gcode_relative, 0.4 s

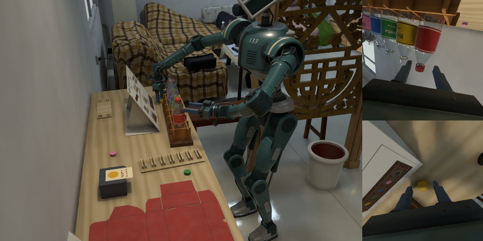R 455 -510 29, 0 0 -100, -63 -78 0, 52. L 443 20 206, 76 -65 -1, 65 76 -1, 54. Base. Camera 952 1461 971, -27 -83 -48, -94 33 -4

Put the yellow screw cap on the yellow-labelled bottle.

T1 G91 G1 X-0.6 Y0.8 Z-12.0
